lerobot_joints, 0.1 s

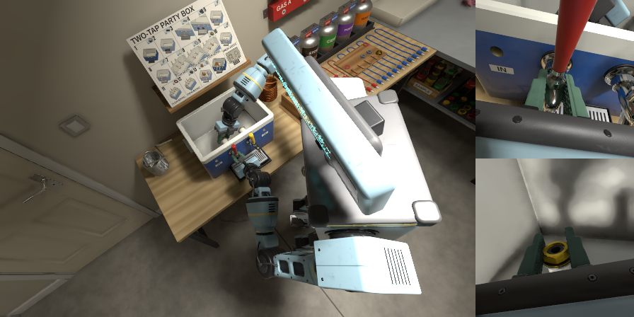R joints 108 69 -119 112 76 -39 -77, 469 -320 147, 40 28 -87, -71 -51 -49, 30. L joints 49 2 -77 101 -4 -48 -138, 387 -219 163, 56 -74 -36, -80 -59 -4, 23. Torso joints 502. Base. Camera 207 273 1079, 17 -46 -87, -99 -5 -16
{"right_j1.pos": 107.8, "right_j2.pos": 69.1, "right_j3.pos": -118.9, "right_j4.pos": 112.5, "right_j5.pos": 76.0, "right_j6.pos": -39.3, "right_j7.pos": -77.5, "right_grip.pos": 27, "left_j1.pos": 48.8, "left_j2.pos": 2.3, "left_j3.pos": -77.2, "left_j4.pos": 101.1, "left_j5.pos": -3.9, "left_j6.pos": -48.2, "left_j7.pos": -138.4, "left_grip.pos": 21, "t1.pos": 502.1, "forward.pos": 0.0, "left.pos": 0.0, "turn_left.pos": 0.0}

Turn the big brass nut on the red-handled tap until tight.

{"right_j1.pos": 109.5, "right_j2.pos": 64.9, "right_j3.pos": -118.9, "right_j4.pos": 109.6, "right_j5.pos": 81.1, "right_j6.pos": -48.0, "right_j7.pos": -78.8, "right_grip.pos": 0, "left_j1.pos": 48.9, "left_j2.pos": 2.3, "left_j3.pos": -77.2, "left_j4.pos": 101.0, "left_j5.pos": -3.8, "left_j6.pos": -48.1, "left_j7.pos": -138.4, "left_grip.pos": 0, "t1.pos": 502.1, "forward.pos": 0.1, "left.pos": -0.1, "turn_left.pos": 0.0}
